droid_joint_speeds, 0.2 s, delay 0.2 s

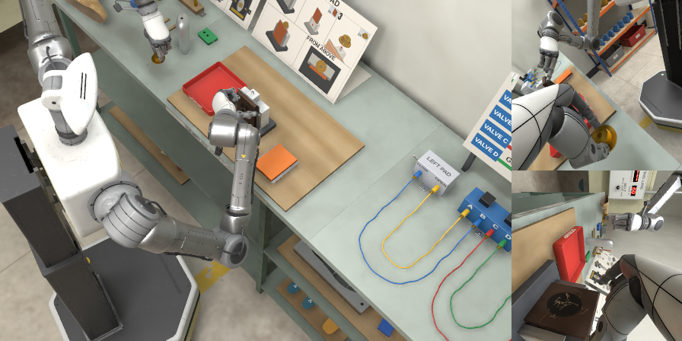R joints 32 12 -21 120 -141 72 112, 559 71 148, 81 19 -55, -19 98 6, 69, tips 9 -8 133, 17 107 136, 7 47 81, -11 43 72. L joints 93 102 -122 107 -35 54 79, 435 402 115, 0 0 -100, -2 100 0, 13, tips 15 -29 134, 17 -68 135, 7 -48 68, -11 -47 60. Torso joints 711. Base. Camera -17 -951 1677, 28 44 -85, 86 -51 2

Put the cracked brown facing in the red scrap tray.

[0.00, -0.01, 0.00, -0.10, 0.01, -0.07, -0.06, 0.33, 0.000, 0.000, 0.000, 0.000, 0.000, 0.000, 0.000, 0.000, 0.000, 0.000, 0.000, 0.000, 0.00, 0.00, 0.00, 0.00, 0.00, 0.00, 0.00, 1.00, 0.000, 0.000, 0.000, 0.000, 0.000, 0.000, 0.000, 0.000, 0.000, 0.000, 0.000, 0.000, 0.000, 0.000, 0.000, 0.00]
